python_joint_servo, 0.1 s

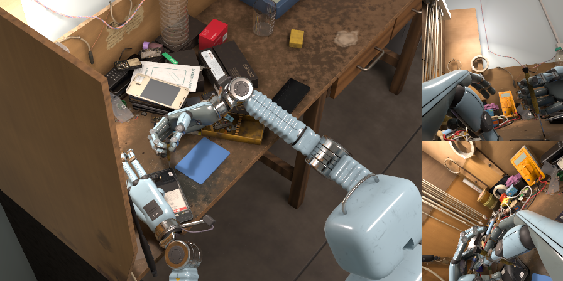R joints 92 38 -13 51 108 -72 39, 783 0 862, -54 84 0, 81 52 -26, 4, tips 17 76 127, 24 94 125, 7 100 128, -11 108 123, -28 111 106. L joints 63 51 -22 109 0 -35 81, 791 80 822, 59 -55 -60, -73 -6 -68, 108, tips 15 -30 126, 25 -155 128, 6 -155 127, -9 -63 72, -21 -61 62. Torso joints 70. Camera 79 683 2145, 39 -47 -79, -77 -64 0
right.servo_j([1.608, 0.659, -0.226, 0.883, 1.887, -1.254, 0.676])
right.gripper.move(0.004)
right.move_thumb(0.017, 0.076, 0.127)
right.move_index(0.024, 0.094, 0.125)
right.move_middle(0.007, 0.100, 0.128)
right.move_ring(-0.011, 0.108, 0.123)
right.move_little(-0.028, 0.111, 0.106)
left.servo_j([1.100, 0.884, -0.392, 1.904, -0.006, -0.611, 1.419])
left.gripper.move(0.108)
left.move_thumb(0.015, -0.030, 0.126)
left.move_index(0.025, -0.155, 0.128)
left.move_middle(0.006, -0.155, 0.127)
left.move_ring(-0.009, -0.063, 0.072)
left.move_little(-0.021, -0.061, 0.062)
torso.move(0.070)

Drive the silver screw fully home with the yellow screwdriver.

right.servo_j([1.604, 0.659, -0.226, 0.888, 1.887, -1.253, 0.676])
right.gripper.move(0.000)
right.move_thumb(0.019, 0.083, 0.125)
right.move_index(0.023, 0.086, 0.121)
right.move_middle(0.008, 0.100, 0.127)
left.servo_j([1.097, 0.879, -0.391, 1.900, -0.014, -0.606, 1.419])
left.move_thumb(0.014, -0.029, 0.126)
left.move_ring(-0.010, -0.063, 0.071)
left.move_little(-0.020, -0.061, 0.062)
